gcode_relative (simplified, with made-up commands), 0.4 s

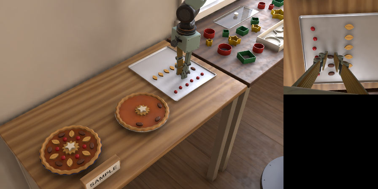R 316 -719 29, 0 0 -100, -19 -98 0, 28. Camera 1292 67 998, -49 -55 -67, -74 67 -1

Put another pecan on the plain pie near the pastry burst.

G91 G1 X12.9 Y1.2 Z41.8 A0.0 B0.0 C3.4 S27.0
